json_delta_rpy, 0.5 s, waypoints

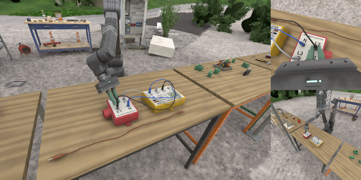R 639 -195 96, 58 24 -78, 38 -92 0, 12. Base. Camera 1113 -337 506, -74 38 -56, 42 90 6

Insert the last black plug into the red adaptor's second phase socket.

{"arm": {"position": {"x": 0.0, "y": 0.0, "z": -8.0}, "grip": 0.00}, "base": {"forward": 0.0, "left": 0.1, "turn_left": 0.0}}
